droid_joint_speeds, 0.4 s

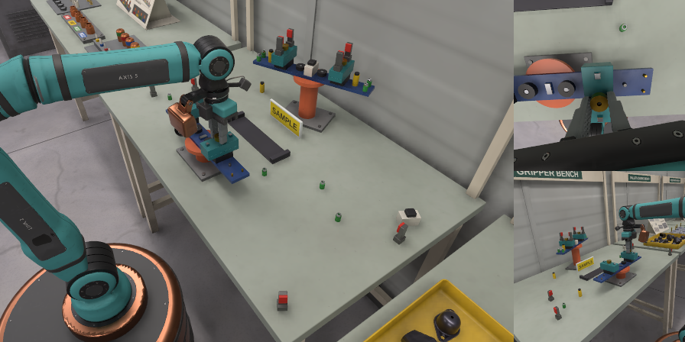R joints 1 -16 110 0 86 160, 492 -8 153, 0 0 -100, 32 -95 0, 25. Base. Camera 221 -806 787, 32 67 -67, 90 -44 0

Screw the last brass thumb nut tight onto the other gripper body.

[0.00, 0.00, 0.00, 0.00, 0.00, 0.02, 1.00, 0.000, 0.000, 0.000]
